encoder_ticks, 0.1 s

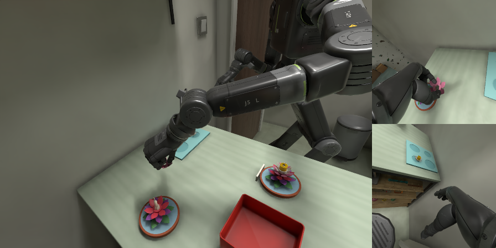R joints -3 12 -39 130 -4 -84 17, 294 -30 92, 1 0 -100, 91 42 0, 96, tips 15 -12 123, 21 106 124, 4 106 125, -13 107 122, -28 104 102. L joints 41 71 -52 72 80 -39 18, 507 540 133, 6 -20 -98, -96 -29 0, 10, tips 16 -29 124, 16 -62 125, 6 -45 63, -10 -43 56, -22 -42 51. Torso joints 397. Base. Camera 350 896 492, 17 -83 -53, -99 -14 -10
2012,2183,1601,3527,2008,1090,2238,96,15,-12,123,21,106,124,4,106,125,-13,107,122,-28,104,102,2515,2854,1458,2870,2955,1607,2251,10,16,-29,124,16,-62,125,6,-45,63,-10,-43,56,-22,-42,51,397,0,0,2048

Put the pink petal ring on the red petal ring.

2012,2183,1601,3527,2008,1090,2238,96,15,-12,123,21,106,124,4,106,125,-13,107,122,-28,104,102,2534,2821,1487,2720,3019,1595,2134,0,16,-40,121,18,-50,121,6,-45,63,-10,-43,56,-21,-42,51,397,0,0,2048
